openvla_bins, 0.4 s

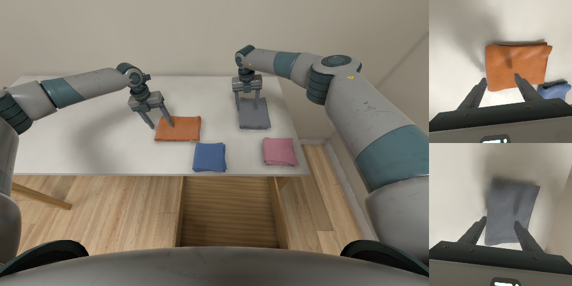R 168 -186 863, 17 57 80, 98 -5 -18, 80. L -250 -87 792, 17 57 80, 98 -14 -11, 80. Base. Head 0 55. Camera 1487, 0 -57 -82

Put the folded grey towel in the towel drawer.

127 128 129 128 128 128 160 126 127 131 128 132 130 160 128 128 128 128 128
